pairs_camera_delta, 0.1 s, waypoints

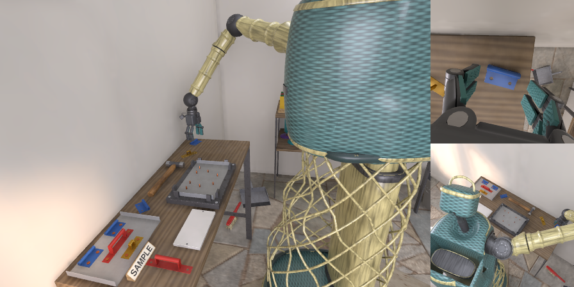R -126 -47 1614, 8 91 42, 53 -39 75, 88. Base. Camera 664, -8 -91 -41

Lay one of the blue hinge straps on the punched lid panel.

position x=+1 y=+16 z=+7 rotation rx=+0.1 ry=-0.7 rz=-0.4 | base forward=+0 left=+0 turn_left=+0.0
